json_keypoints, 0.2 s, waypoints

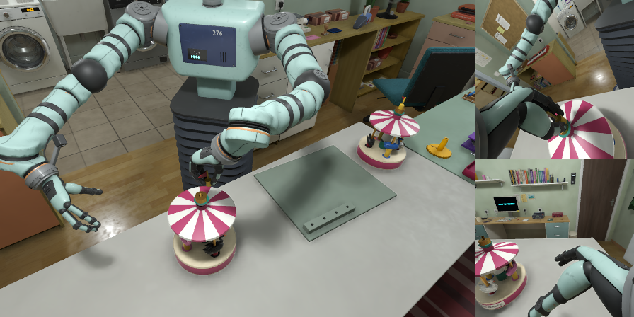R 648 -120 195, -34 63 -69, 89 45 -3, 81, tips 13 -11 103, 18 89 104, 3 90 106. L 562 124 251, -3 2 -100, 13 99 2, 8, tips 13 -29 104, 21 -49 106, 5 -49 105. Base. Camera 1002 263 711, -75 -12 -65, -18 98 2
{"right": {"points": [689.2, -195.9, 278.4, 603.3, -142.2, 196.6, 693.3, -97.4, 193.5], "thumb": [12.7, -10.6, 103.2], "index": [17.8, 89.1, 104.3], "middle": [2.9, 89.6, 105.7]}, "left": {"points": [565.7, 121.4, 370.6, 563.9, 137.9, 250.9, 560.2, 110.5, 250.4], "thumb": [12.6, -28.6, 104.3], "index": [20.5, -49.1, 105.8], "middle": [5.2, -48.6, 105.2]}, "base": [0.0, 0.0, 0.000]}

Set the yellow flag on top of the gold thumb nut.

{"right": {"points": [689.7, -196.6, 278.0, 604.1, -142.8, 196.2, 693.6, -98.2, 193.1], "thumb": [12.8, -10.7, 103.5], "index": [17.8, 89.0, 104.3], "middle": [2.2, 89.7, 105.7]}, "left": {"points": [581.4, 104.3, 370.5, 579.6, 118.0, 250.9, 577.2, 98.2, 250.4], "thumb": [13.2, -35.1, 102.4], "index": [19.4, -45.0, 104.4], "middle": [5.2, -46.6, 104.1]}, "base": [-0.1, 0.0, 0.000]}
